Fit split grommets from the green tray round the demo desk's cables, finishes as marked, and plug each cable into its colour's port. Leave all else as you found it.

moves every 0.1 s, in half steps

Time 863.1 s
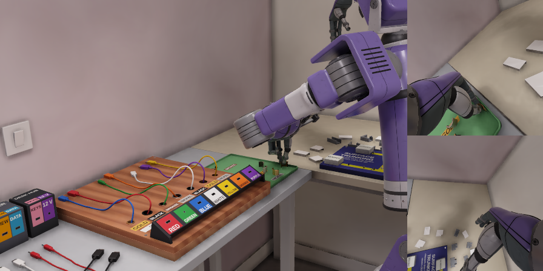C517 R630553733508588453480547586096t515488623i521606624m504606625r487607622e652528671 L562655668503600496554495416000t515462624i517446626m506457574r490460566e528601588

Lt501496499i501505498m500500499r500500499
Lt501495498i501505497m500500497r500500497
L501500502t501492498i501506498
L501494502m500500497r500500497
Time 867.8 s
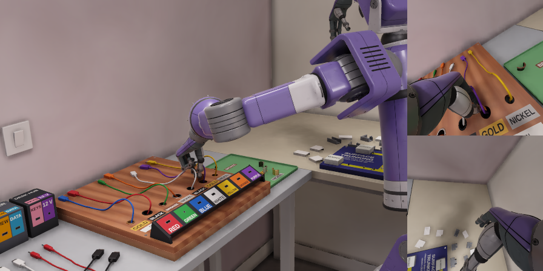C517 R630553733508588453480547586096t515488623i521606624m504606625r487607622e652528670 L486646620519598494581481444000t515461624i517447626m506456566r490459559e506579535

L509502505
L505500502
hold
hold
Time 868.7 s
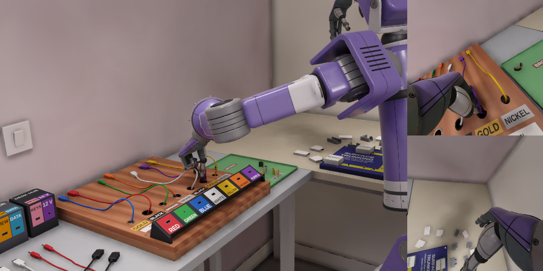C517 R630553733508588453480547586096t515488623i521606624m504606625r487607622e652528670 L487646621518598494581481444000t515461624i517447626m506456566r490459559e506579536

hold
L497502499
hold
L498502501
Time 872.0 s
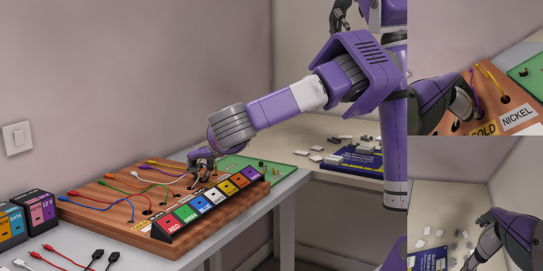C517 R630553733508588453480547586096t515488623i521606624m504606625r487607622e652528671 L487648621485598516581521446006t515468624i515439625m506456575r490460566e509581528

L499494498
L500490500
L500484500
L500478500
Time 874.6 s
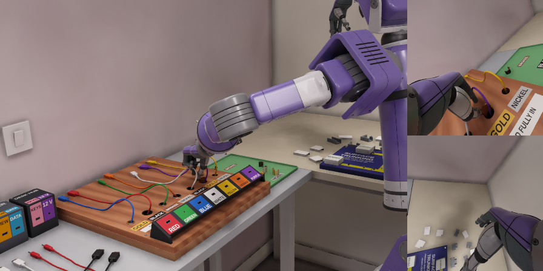C517 R630553733508588453480547586096t515488623i521606624m504606625r487607622e652528670 L485645620487597521551524417004t514467624i515439625m506456575r490460566e509574521

L502514504
L500514506
L500514506t502501500
L500506504t503501500
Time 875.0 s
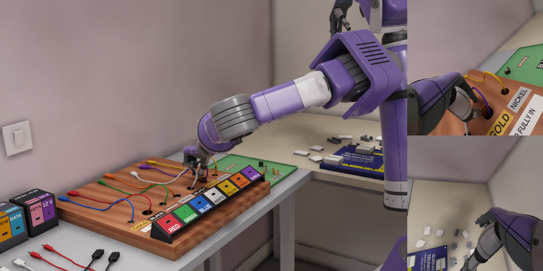C517 R630553733508588453480547586096t515488623i521606624m504606625r487607622e652528670 L485645620487597520551524417004t513467624i515439625m506456575r490460566e509574522

L500496504500496500500
L499490507502484499500t504501501
L502488510503472497500t503499500
L503490507502466495500
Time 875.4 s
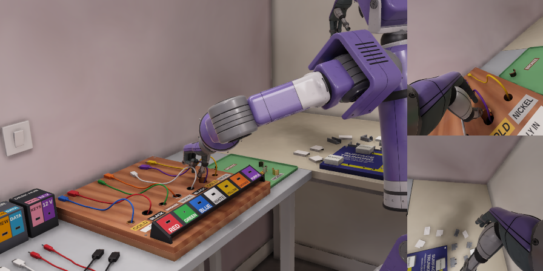C517 R630553733508588453480547586096t515488623i521606624m504606625r487607622e652528671 L485644622487597519563523426005t516468624i515439625m506456575r490460566e509575523

L503494507500464496500t500499500
L501496508501466497500t499500500e495514526
L501496508501472497500
L500496504501478497500t499500500
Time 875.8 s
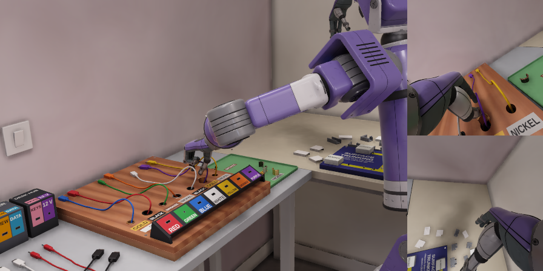C517 R630553733508588453480547586096t515488623i521606624m504606625r487607622e652528670 L486643623485597517579522443005t516467624i515439625m506456575r490460566e508578528

L501500502499486498500
hold
hold
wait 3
L499500498
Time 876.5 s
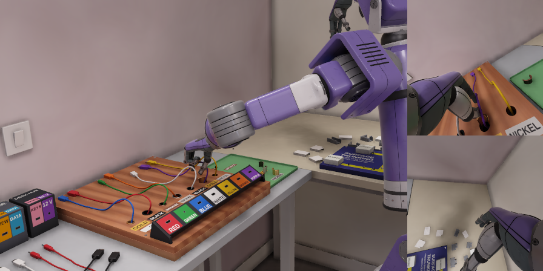C517 R630553733508588453480547586096t515488623i521606624m504606625r487607622e652528670 L486643623485598516581522446005t515467624i515439625m506456575r490460566e508580529

hold
hold
hold
L500500500499492498500t500498500i500502500
L502500499498480496500t500494498i501506498m500500497r500500498
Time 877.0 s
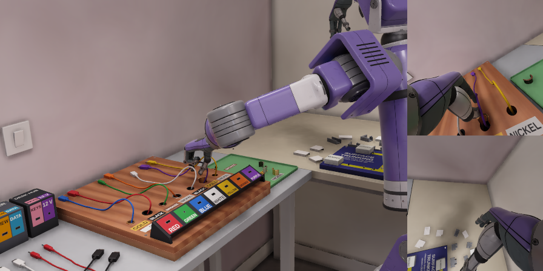C517 R630553733508588453480547586096t515488623i521606624m504606625r487607622e652528670 L486643623485598515583521448004t515467624i515439625m506456575r490460566e508580530

L504500500495462493500t500498500i500502500m500500499r500499500
L506502500492446492500t500495499i501504499m500500498r500500499
L506502498493436488500m500500497r500500497
L506500498494428485500t500502501i500498501m500500501r500500501e503530575
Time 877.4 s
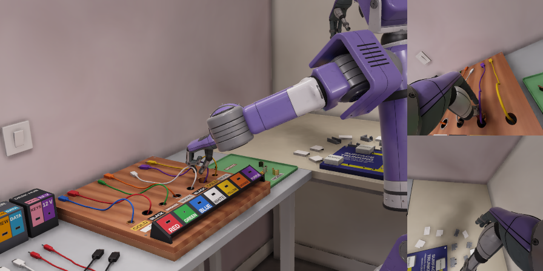C517 R630553733508588453480547586096t515488623i521606624m504606625r487607622e652528670 L487643622488599507597514480000t515462623i517444624m506456572r490460564e508586540

L507500497496426484500r500500502
L507500497497428486500i499497501
L508504492499434487500m500500501
L507506491500446489500t500501500
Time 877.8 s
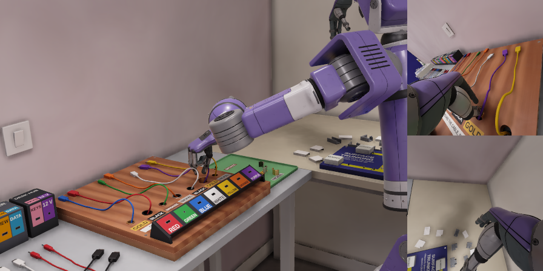C517 R630553733508588453480547586096t515488623i521606624m504606625r487607622e652528670 L488643621497600501594503533001t515465625i516441626m506457574r490460566e510592554

L505510491500470494500
L504512494499488498500
L503512497
L501510497
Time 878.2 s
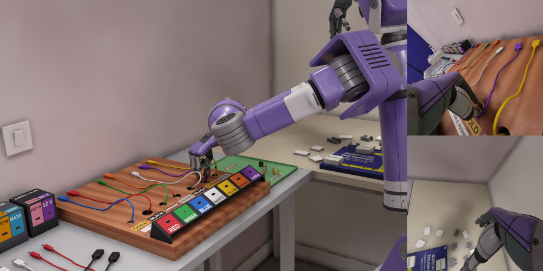C517 R630553733508588453480547586096t515488623i521606624m504606625r487607622e652528671 L489645620500600500589500546002t515466625i516441626m506457574r490460566e511594556

L500512500
L500514500
L502512499
L501512497
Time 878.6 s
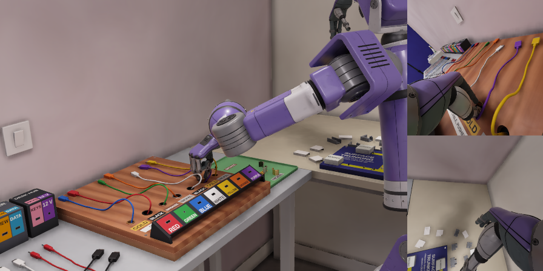C517 R630553733508588453480547586096t515488623i521606624m504606625r487607622e652528671 L490647619500600500589500546002t515466625i516441626m506457574r490460566e512595556

L500512500
L500512500e497496499
hold
L501512497
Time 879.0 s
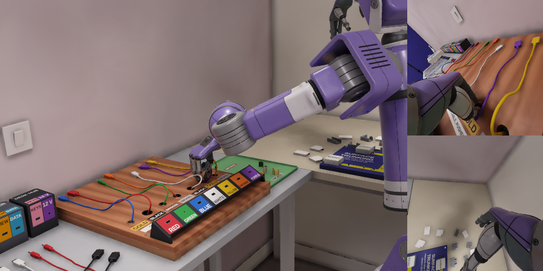C517 R630553733508588453480547586096t515488623i521606624m504606625r487607622e652528671 L490648619499600500589500546002t515465624i516440626m506457574r490460566e511594556

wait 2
L499510498t501503500i500499500
L499506498i500498500
L502498499
L500490500500506500500i500499500
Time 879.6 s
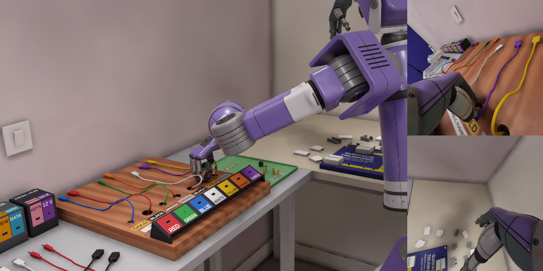C517 R630553733508588453480547586096t515488623i521606624m504606625r487607622e652528671 L490648619500600500589500545004t516467624i516439626m506457574r490460566e511594556

L497484503500530504500t500502501
L494486507498554512500
L493490509500566515500
L492492508502570514500t500499500
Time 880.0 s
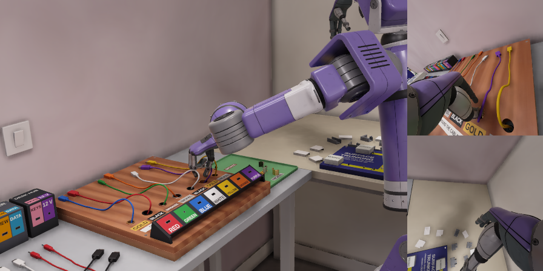C517 R630553733508588453480547586096t515488623i521606624m504606625r487607622e652528671 L488645621492600501599508507006t516468625i516439626m506457574r490460566e509591549

L492492508503572514500
L492492508506572515500
L492492506507564512500e496460437
L493494503508554510500e498462447
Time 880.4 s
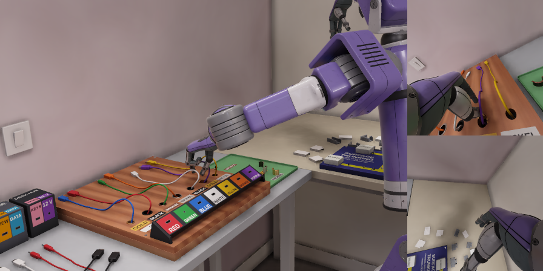C517 R630553733508588453480547586096t515488623i521606624m504606625r487607622e652528671 L486643623485598511590518459005t516467625i516439626m506457574r490460566e508583535

L495496504507540506500
L496500502503524503500
L496498502503512501500
hold
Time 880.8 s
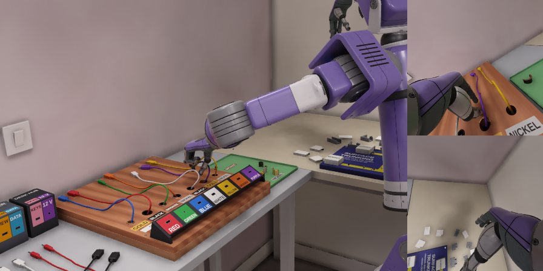C517 R630553733508588453480547586096t515488623i521606624m504606625r487607622e652528671 L486643623485598516581522446005t516467625i516439626m506457574r490460566e508580529

hold
hold
L498486501498504496500
L501468502494512492500
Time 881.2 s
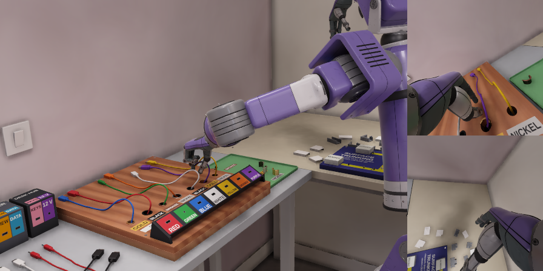C517 R630553733508588453480547586096t515488623i521606624m504606625r487607622e652528671 L485641623487598515580520444005t516467625i516439626m506457574r490460566e508579529

L507448506488528486500
L517436510482544483500
L537444517484556487500
L556460525488568492500
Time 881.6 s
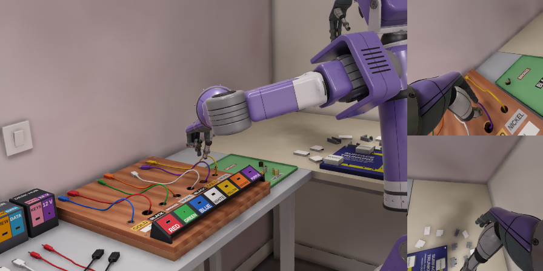C517 R630553733508588453480547586096t515488623i521606624m504606625r487607622e652528671 L492629626500600506557505418005t516467625i516439626m506457574r490460566e507572527

L571480529492574497500
L578492531496572500500
L582500531498574501500
L581502534498574501500e494508537
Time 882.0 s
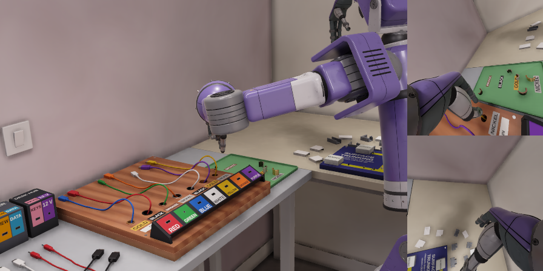C517 R630553733508588453480547586096t515488623i521606624m504606625r487607622e652528671 L509627632502600502505502400005t516467625i516439626m506457574r490460566e506573532

L580502532498574501500e494510548
L579502530498572501500e495514556
L585512532501574502500
L585518534503570501500
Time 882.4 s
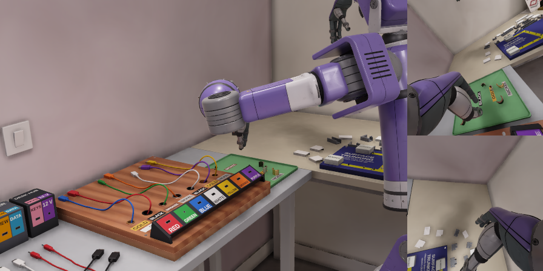C517 R630553733509588453480547586096t515488623i521606624m504606625r487607622e652528671 L526629639501600501454502411005t516467625i516439626m506457574r490460566e505576543

L583534533506560498500
L577546529507548495500
L566556523508534494500
L553556519508524494500
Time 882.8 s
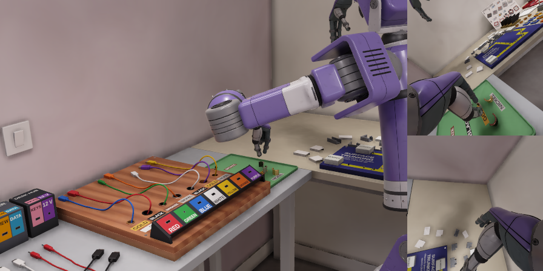C517 R630553733508588453480547586096t515488623i521606624m504606625r487607622e652528671 L542639645506600505428507431005t516467625i516439626m506457574r490460566e507585555

L546554518508518492500
L544548517506516493500
L531534513505512496500
L518520508503508497500
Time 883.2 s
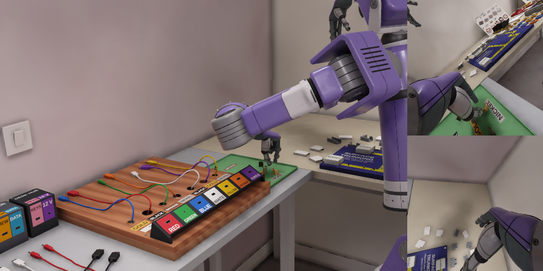C517 R630553733508588453480547586096t515488623i521606624m504606625r487607622e652528671 L550648648511599508421513440005t516467625i516439626m506457574r490460566e511592560

L508510503
hold
hold
L499502498
L499508498
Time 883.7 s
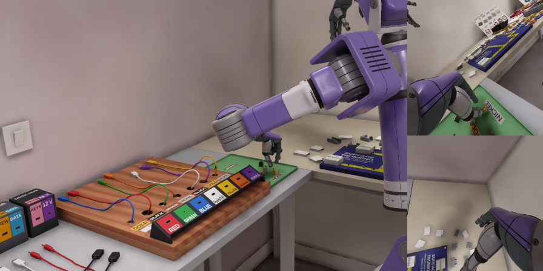C517 R630553733508588453480547586096t515488623i521606624m504606625r487607622e652528671 L551649648511599508421514441005t516467625i516439626m506457574r490460566e512593561

L499518498e500500500
L499524498
L498524501
L500522500
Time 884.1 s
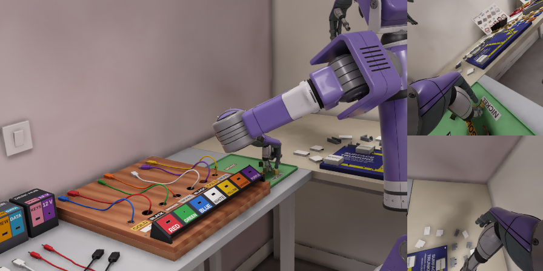C517 R630553733508588453480547586096t515488623i521606624m504606625r487607622e652528671 L551654648511599508421514441005t516467625i516439626m506457574r490460566e512594561

L500514500
L500508500
hold
L500502500
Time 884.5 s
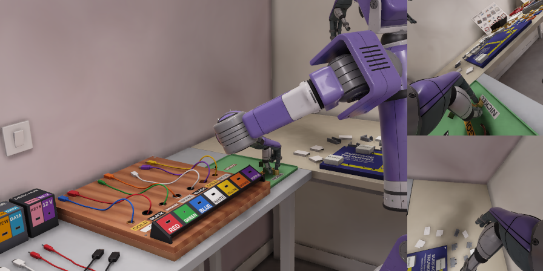C517 R630553733508588453480547586096t515488623i521606624m504606625r487607622e652528671 L551655648511599508421514440005t516467625i516439626m506457574r490460566e513595561

hold
hold
Lt499496500i500503500
Lt499494500i500505500
Lt500494500i501505500
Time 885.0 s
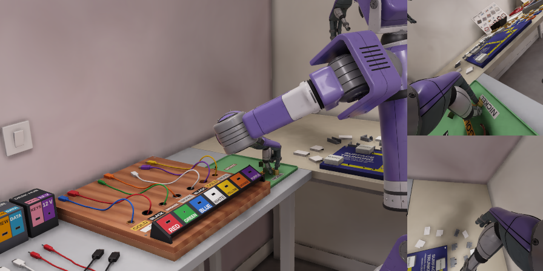C517 R630553733508588453480547586096t515488623i521606624m504606625r487607622e652528671 L551655648511599508421514441000t515464625i516442626m506457574r490460566e513595561

Lt500494500i501506500
Lt500494500i501506500
Lt500497499i500503499
Lt501493497i501506497m500500498r500500498
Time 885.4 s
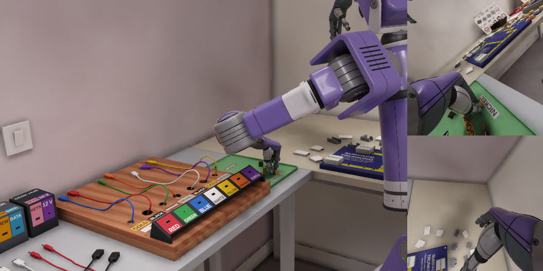C517 R630553733508588453480547586096t515488623i521606624m504606625r487607622e652528671 L551655648511599508421514441000t515460625i516445626m506457574r490460566e513595561

L500500500m500500497r500500497
Lt501492498i501506498m500500497r500500497
Lt501493498i501507498m500500497r500500497
hold
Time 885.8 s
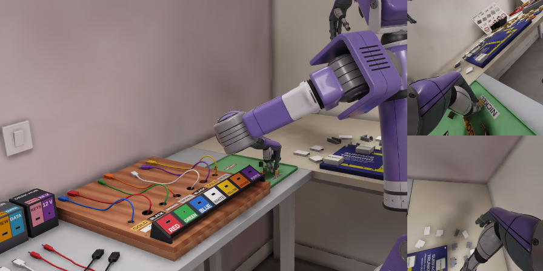C517 R630553733508588453480547586096t515488623i521606624m504606625r487607622e652528671 L551655648511599508421514441000t515459624i517445626m506456570r490460562e513595561

Li501507498m500500497r500500497
hold
L500496500
L500488500m500499498r500499499
L500478500
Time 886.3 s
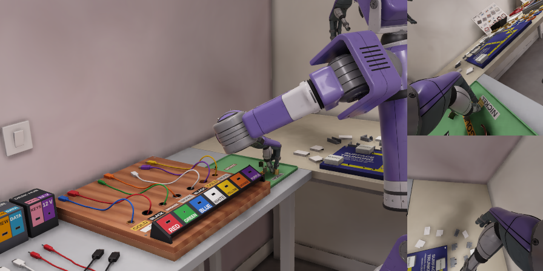C517 R630553733508588453480547586096t515488623i521606624m504606625r487607622e652528671 L551654648511599508421514441000t515459624i517446626m506456567r490459559e513595561

L497468497
L482450488499494503500
L462432477496486506500
L444422463491478510500
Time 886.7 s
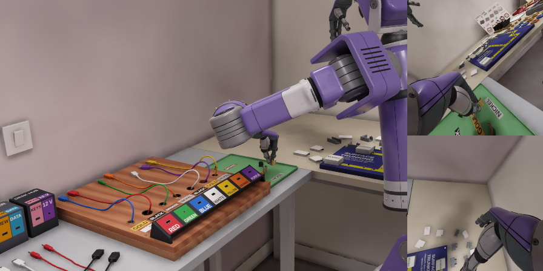C517 R630553733508588453480547586096t515488623i521606624m504606625r487607622e652528671 L547644645509599507424511437000t515459624i517446626m506455566r490459559e509589557

L428420452489472511500
L416430444492458506500e480436420
L409448438494444502500
L410472440500436500500
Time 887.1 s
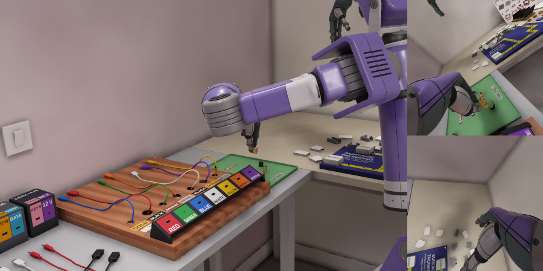C517 R630553733508588453480547586096t515488623i521606624m504606625r487607622e652528671 L529629634502600503446503416000t515459624i517446626m506455566r490459559e505576540

L411488442504428498500
L418498443507428497500
L416498444508426499500
L419500445508428499500
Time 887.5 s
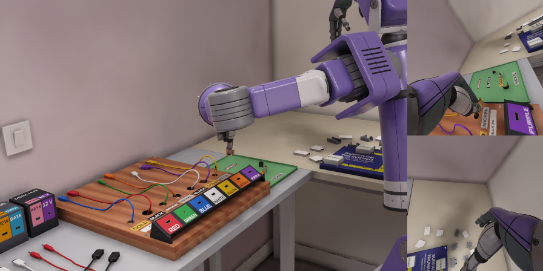C517 R630553733508588453480547586096t515488623i521606624m504606625r487607622e652528671 L510627621500600508498508400000t515459624i517446626m506455566r490459559e508568520

L421500446509428501500
L427500450507434501500
L437500457505442502500
L455500471503458503500
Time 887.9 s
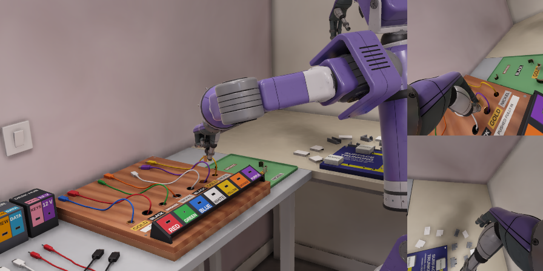C517 R630553733508588453480547586096t515488623i521606624m504606625r487607622e652528671 L494627611494599512544513411000t515459624i517446626m506455566r490459559e512562511

L471500482503472503500
L485500491503486501500
L497500497500496500500
hold
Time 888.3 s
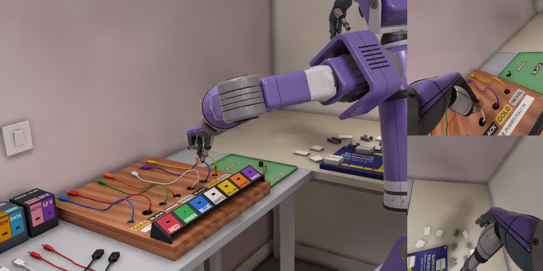C517 R630553733508588453480547586096t515488623i521606624m504606625r487607622e652528671 L490627608492599513556515418000t515459624i517446626m506455566r490459559e513561510

L501500502
L501502502
L504506505503500503500
L508514508507500506500
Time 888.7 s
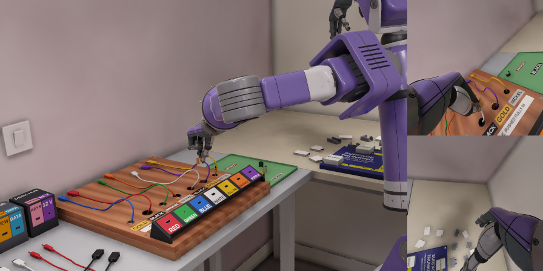C517 R630553733508588453480547586096t515488623i521606624m504606625r487607622e652528671 L490628609491599513555516418000t515459624i517446626m506455566r490459559e513561510

L513528516510502509500
L520542522513502512500
L518556518509502511500
L510564509502502510500
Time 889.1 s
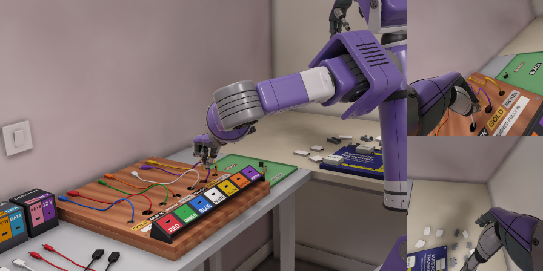C517 R630553733508588453480547586096t515488623i521606624m504606625r487607622e652528671 L493636613484596521553526419000t515459624i517446626m506455566r490459559e511566514

L506558508499500509500
L503546514497500508500
L495524515494500500500
L488508513492500492500
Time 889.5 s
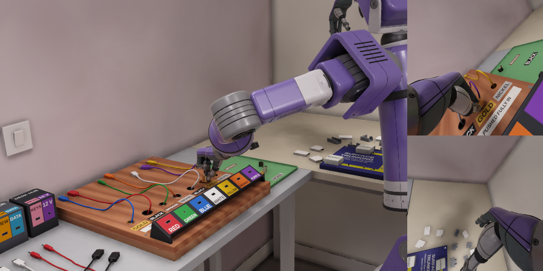C517 R630553733508588453480547586096t515488623i521606624m504606625r487607622e652528671 L494646615480596519552526418000t515459624i517446626m506455566r490459559e510572518

L488498507492500490500
L492498501494500492500
L496498500496498495500
hold
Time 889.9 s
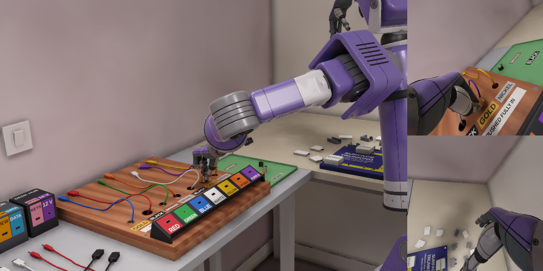C517 R630553733508588453480547586096t515488623i521606624m504606625r487607622e652528671 L492646616486598514553520418000t515459624i517446626m506455566r490459559e509572520

hold
hold
hold
hold
L500502500503498501500
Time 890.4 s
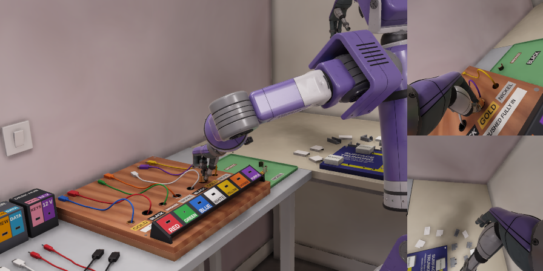C517 R630553733508588453480547586096t515488623i521606624m504606625r487607622e652528671 L492646616486598514554519418000t515459624i517446626m506455566r490459559e509572520

L500504500505498502500
L500504500504498500500
L500504500
L498502501499500503500
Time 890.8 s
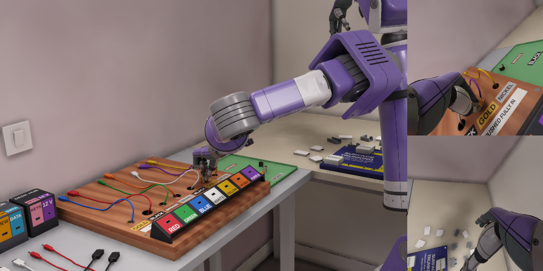C517 R630553733508588453480547586096t515488623i521606624m504606625r487607622e652528671 L492646616485598516555522419000t515459624i517446626m506455566r490459559e509573520

L499502503
L502500504498500505500
L502502504498500505500e497500508
L503502503500500504500e497498508
